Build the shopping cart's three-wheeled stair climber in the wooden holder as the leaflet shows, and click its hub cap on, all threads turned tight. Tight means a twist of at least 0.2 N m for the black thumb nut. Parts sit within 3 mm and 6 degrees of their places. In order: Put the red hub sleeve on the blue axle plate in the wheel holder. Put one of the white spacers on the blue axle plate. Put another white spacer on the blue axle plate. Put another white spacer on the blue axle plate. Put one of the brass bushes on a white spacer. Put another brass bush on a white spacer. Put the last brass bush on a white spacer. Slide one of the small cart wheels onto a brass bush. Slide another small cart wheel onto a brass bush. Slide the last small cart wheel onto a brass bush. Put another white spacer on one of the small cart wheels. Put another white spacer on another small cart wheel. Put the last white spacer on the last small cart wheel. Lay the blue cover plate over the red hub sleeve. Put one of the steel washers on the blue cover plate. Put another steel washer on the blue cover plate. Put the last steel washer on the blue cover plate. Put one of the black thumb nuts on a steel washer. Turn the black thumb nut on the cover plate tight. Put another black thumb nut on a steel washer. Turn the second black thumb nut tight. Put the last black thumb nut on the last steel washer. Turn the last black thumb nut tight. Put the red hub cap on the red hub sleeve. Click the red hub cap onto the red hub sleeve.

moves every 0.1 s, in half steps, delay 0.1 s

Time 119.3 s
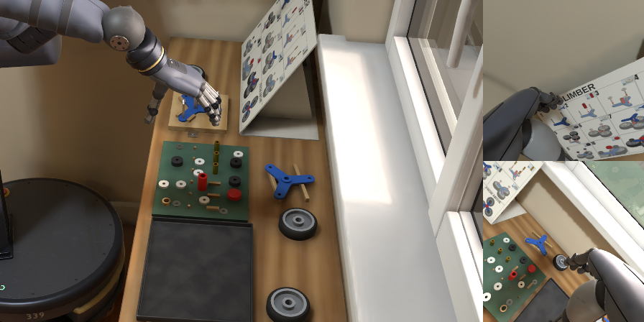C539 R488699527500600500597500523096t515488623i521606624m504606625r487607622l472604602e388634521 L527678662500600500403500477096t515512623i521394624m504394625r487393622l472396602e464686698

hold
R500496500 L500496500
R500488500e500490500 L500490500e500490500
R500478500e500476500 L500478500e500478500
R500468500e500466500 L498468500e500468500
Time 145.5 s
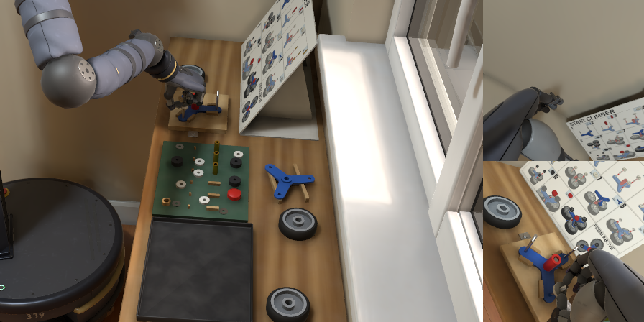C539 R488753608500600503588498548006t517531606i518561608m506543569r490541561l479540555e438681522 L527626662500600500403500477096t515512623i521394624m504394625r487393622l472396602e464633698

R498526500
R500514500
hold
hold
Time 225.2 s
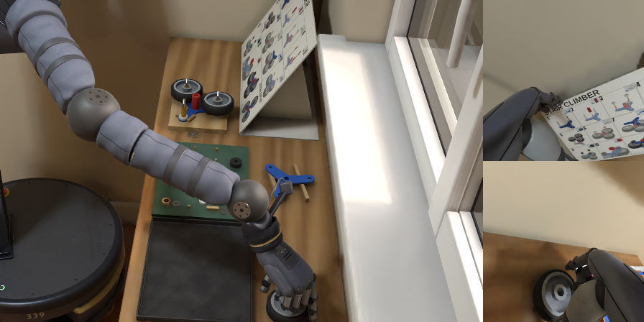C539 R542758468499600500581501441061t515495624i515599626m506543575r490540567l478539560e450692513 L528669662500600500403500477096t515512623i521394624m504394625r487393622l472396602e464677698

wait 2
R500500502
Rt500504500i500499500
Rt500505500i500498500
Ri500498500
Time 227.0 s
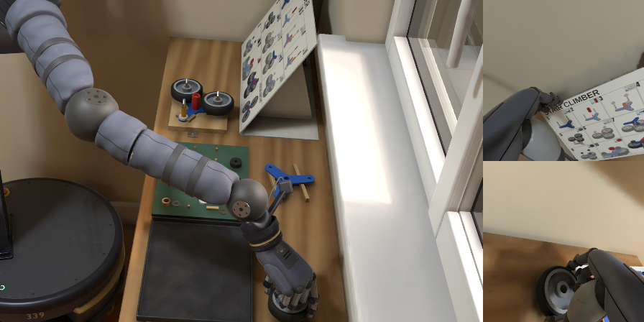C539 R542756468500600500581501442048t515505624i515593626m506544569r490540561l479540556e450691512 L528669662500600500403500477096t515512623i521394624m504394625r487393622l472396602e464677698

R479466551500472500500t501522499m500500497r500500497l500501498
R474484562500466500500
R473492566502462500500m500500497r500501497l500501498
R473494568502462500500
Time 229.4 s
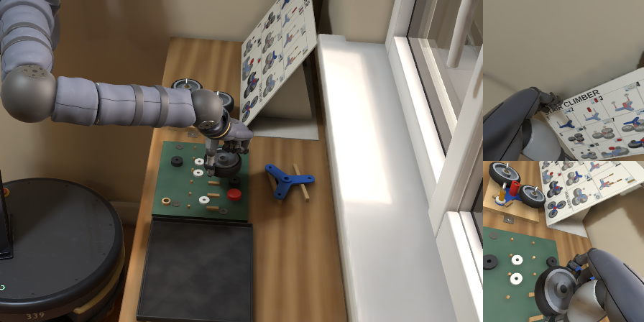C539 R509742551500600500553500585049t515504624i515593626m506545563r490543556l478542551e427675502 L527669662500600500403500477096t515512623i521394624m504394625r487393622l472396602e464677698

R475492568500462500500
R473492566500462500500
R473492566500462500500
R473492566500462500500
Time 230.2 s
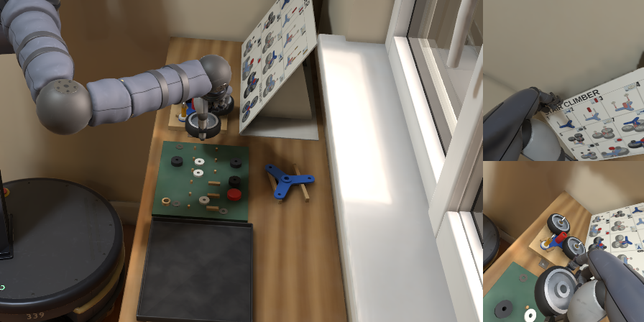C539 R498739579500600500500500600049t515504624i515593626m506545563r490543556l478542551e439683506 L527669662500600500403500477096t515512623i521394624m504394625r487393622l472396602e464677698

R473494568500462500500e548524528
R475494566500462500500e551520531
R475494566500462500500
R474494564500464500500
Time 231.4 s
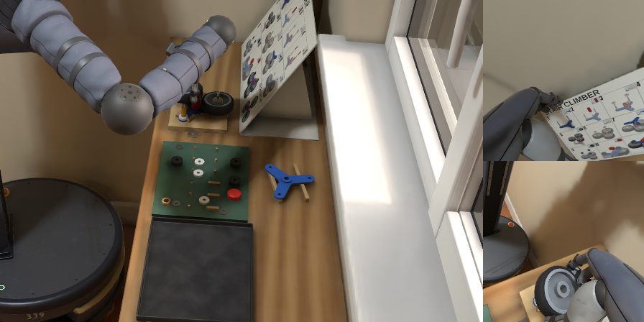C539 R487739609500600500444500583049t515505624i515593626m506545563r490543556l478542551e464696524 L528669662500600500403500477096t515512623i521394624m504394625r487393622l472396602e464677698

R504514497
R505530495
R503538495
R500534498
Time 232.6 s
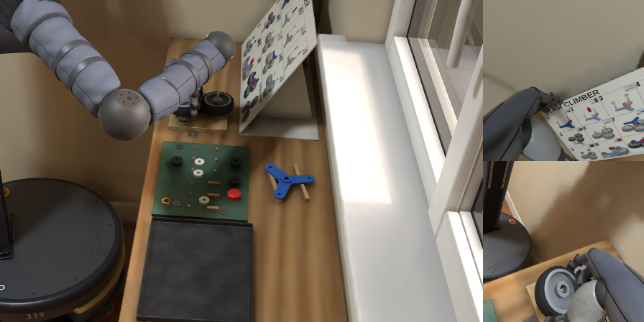C539 R487747608500600500445500583049t515505624i515593626m506545563r490543556l478542551e462699524 L527669662500600500403500477096t515512623i521394624m504394625r487393622l472396602e464677698

R504500499
R502500502
hold
R498502502
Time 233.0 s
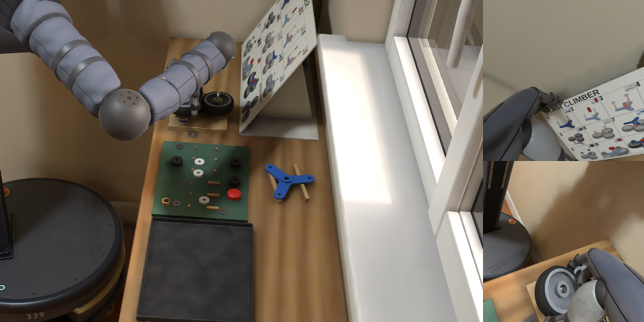C539 R487747608500600500445500583049t515505624i515593626m506545563r490543556l478542551e462699524 L527669662500600500403500477096t515512623i521394624m504394625r487393622l472396602e464677698

hold
R498502500
R500504498
R500506498
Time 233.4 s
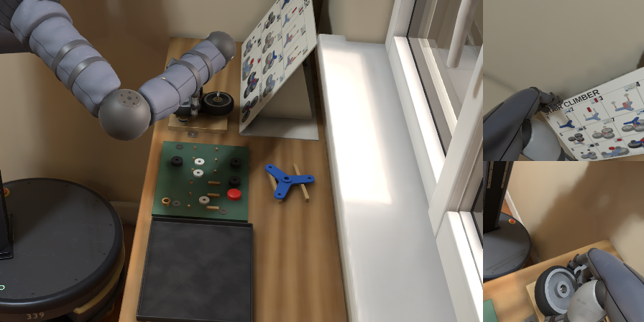C539 R487747609500600500445500583049t515505624i515593626m506545563r490543556l478542551e462699524 L527669662500600500403500477096t515512623i521394624m504394625r487393622l472396602e464677698

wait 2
R500502500
hold
Rt501517500i501483501
Rt500506500i500494501
Rt500499500i500501500
Rt500498500i500502500
Rt500497500i500503500
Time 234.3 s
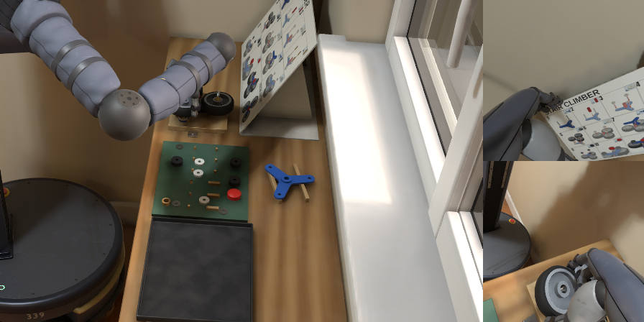C539 R487748608500600500445500583051t515503624i515594626m506545563r490543556l478542551e462699524 L527669662500600500403500477096t515512623i521394624m504394625r487393622l472396602e464677698

Rt500496500i500503500
Rt500488499i500510498m500499505r500498504l501498504
Rm500498507l500499503
Ri500505499m500498507r500498507l501498506
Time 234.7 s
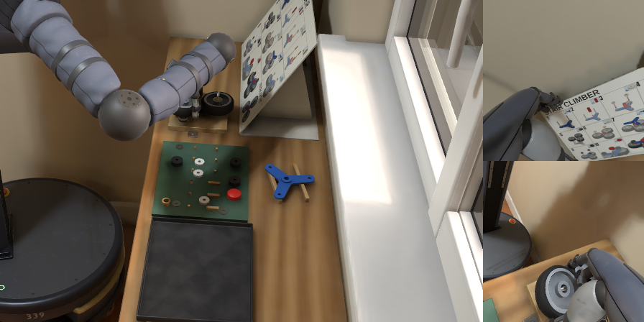C539 R487748608500600500445500583060t515497624i515600625m506545564r490543556l478541551e462699524 L527669662500600500403500477096t515512623i521394624m504394625r487393622l472396602e464677698

Ri500499501m500500506r500500504l500499503
R500498500m500500504r500500504l500500503
R500488500m500500503r500500502l500500502e501488496
R498478500r500500502
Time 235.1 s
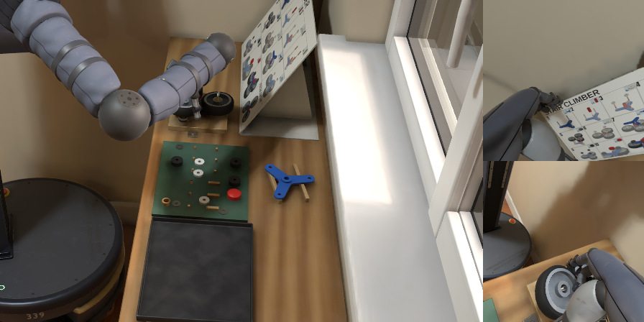C539 R487748608500600500445500583068t515490623i515603624m506543573r490541563l478540557e462699524 L527669662500600500403500477096t515512623i521394624m504394625r487393622l472396602e464677698

R498470500r500500502
R498470500502500500500l501500501
R498480500r500499501
hold
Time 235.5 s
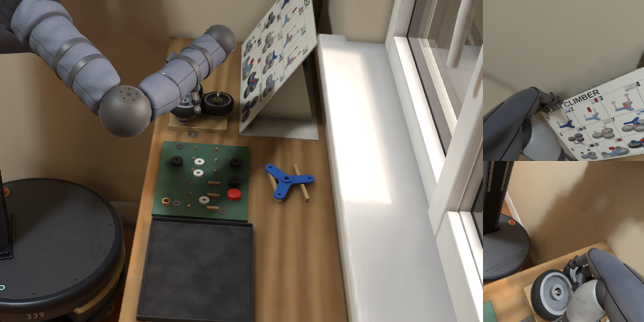C539 R487743608500600500445500583067t515490623i515602625m506543574r490541565l478539558e463696523 L527669662500600500403500477096t515512623i521394624m504394625r487393622l472396602e464677698

Rl500500501
hold
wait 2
Rt500512501i500492501
Rt500515501i500488501
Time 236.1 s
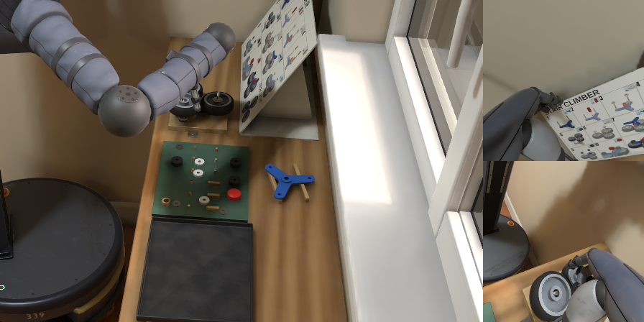C539 R487742608500600501445499583067t515490624i515602625m506543574r490540566l478539560e463696523 L527669662500600500403500477096t515512623i521394624m504394625r487393622l472396602e464677698

Rt500514501i500491500
Rt500511500
Rt500510500i500494499
Rt500504500i500491500
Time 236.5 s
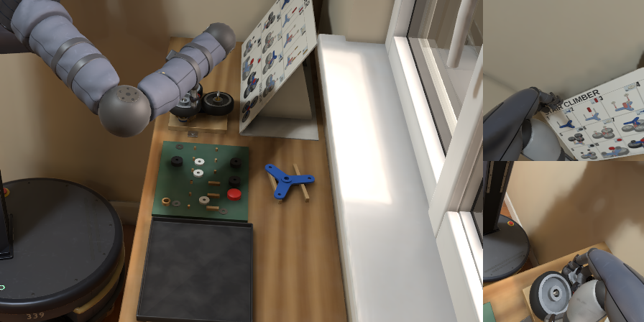C539 R487742608500600501445499583043t515508625i515590626m506543574r490540566l478539560e463696523 L527669662500600500403500477096t515512623i521394624m504394625r487393622l472396602e464677698

Rt500503500i500491500
Rt500502500i500496500
Ri500497500
Rt500501500i500497500
Rt501512499i501486498m500500498r500500498l500500498
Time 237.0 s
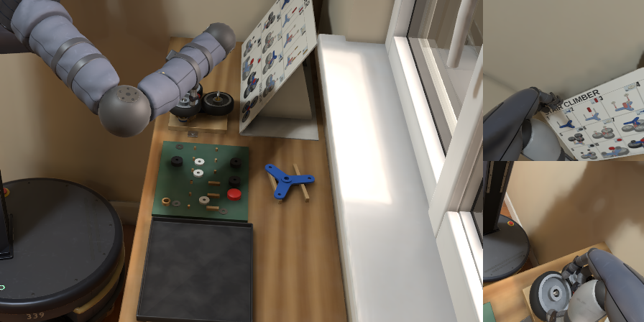C539 R487742608500600501445499583033t515513625i515580626m506543574r490540566l478539560e463696523 L527669662500600500403500477096t515512623i521394624m504394625r487393622l472396602e464677698

Rt500501500i500500499m500501500r500501500l501500500
R500504500i500504500m500500501r500500501
R500512500r500500501
R500520502
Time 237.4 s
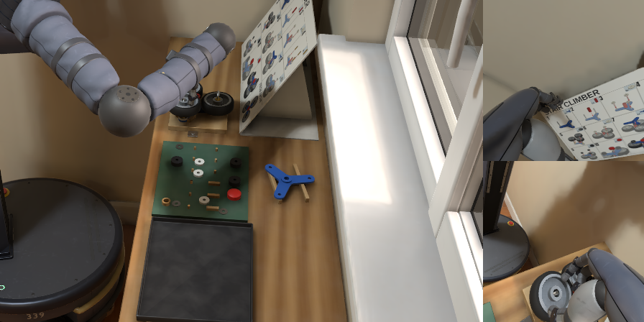C539 R487742608500600501445499583028t515517625i515577625m506544574r490540566l479539559e463696523 L527669662500600500403500477096t515512623i521394624m504394625r487393622l472396602e464677698

R500522502
R500528500
R500532498i500502500
R502534500498500500500
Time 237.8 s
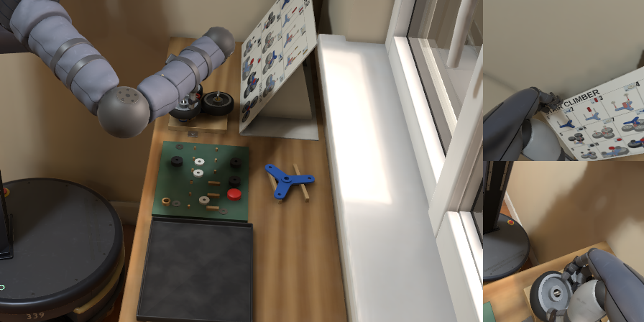C539 R487745609500600501445499583031t516514625i515577625m506543574r490540566l479539560e462697523 L527669662500600500403500477096t515512623i521394624m504394625r487393622l472396602e464677698

R502534500i499503500
R500534500i499503501
R500534500
R500538498t499500500i500504501
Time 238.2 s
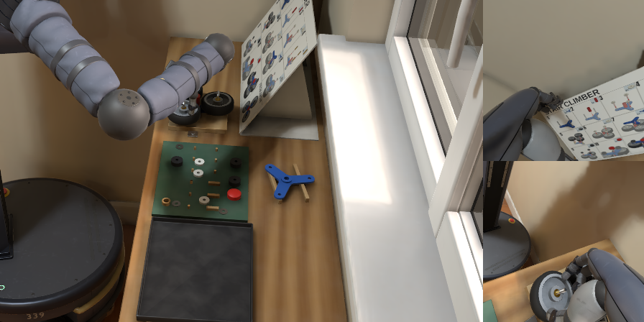C539 R487749609500600500445500583031t516514625i515577625m506543574r490540566l479539560e462699524 L527669662500600500403500477096t515512623i521394624m504394625r487393622l472396602e464677698

Ri500506501
Rt499502500
Ri500507501
Ri499508501
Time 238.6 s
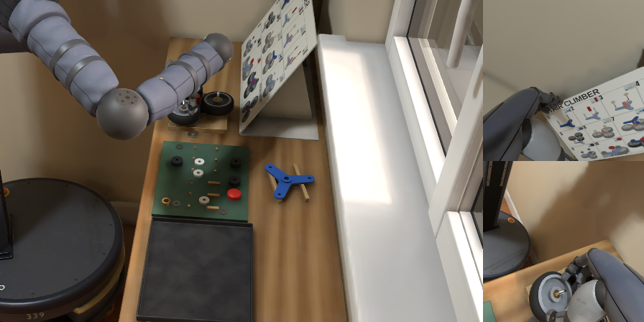C539 R487749609501600501445500583032t516513624i515576625m506543574r490540566l479539560e462699524 L527669662500600500403500477096t515512623i521394624m504394625r487393622l472396602e464677698

R501536496t498503500 L506498499
R501526496i499509501e498496500 L506490499e500488500
R501514496e498482500 L506480499e500476500
R502496498i500509500e498472500 L506468501e500464500
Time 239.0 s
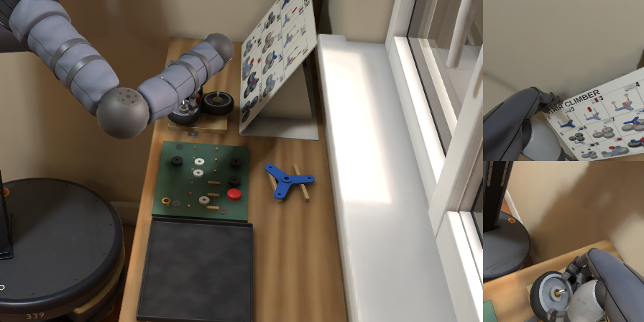C539 R487749609501600500445500583031t515515624i515578626m506543574r490540566l479539560e462698524 L527667662500600500403500477096t515512623i521394624m504394625r487393622l472396602e464676698

R500474500i500507500e498466500 L502456502e500456498
R500452502t500502500e500458500 L500446500e500450498
R498450500t501511499i501488499m500500498r500500498l500500499e500456500 L498450500e500454500
R498458498t503523495i503473496m500500497r500500497l500500497e500456500 L498458500e500460500
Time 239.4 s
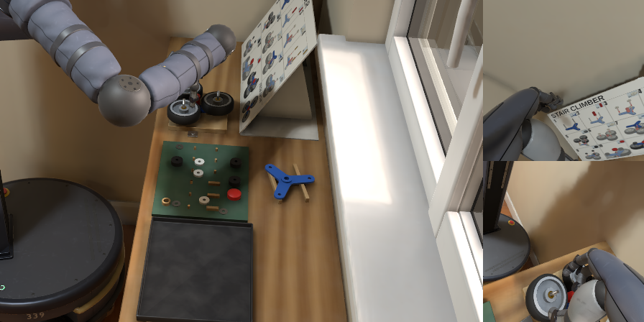C539 R487742609500600500444500583032t514517624i515586626m506543574r490540566l479539560e462691524 L527657662500600500403500477096t515512623i521394624m504394625r487393622l472396602e464667698

R500462500t504533490i504462490m500500497r500500497e500458500 L500464500e500462502
R500460500t500488502i499507501m500500502r500500502l500500501e500458500 L500462500e500460500
R500456500i498520504m500500502r500500502e500460500 L500458500e500458500
R500460500t498475505m500500502r500500502e500460500 L498460500e500460500
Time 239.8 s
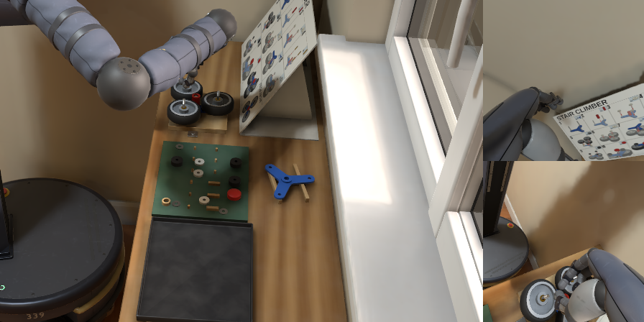C539 R487733609500600500445500583008t516531622i516566624m506543573r490540565l479539558e462682524 L527649663500600500403500477096t515512623i521394624m504394625r487393622l472396602e464658698

R500460500e500460500 L500460500e500460500
R500462500e500460500 L500464500e500464500
R500462500e500462500 L500462500e500462500
R500462500e500464500 L500462500e500462500
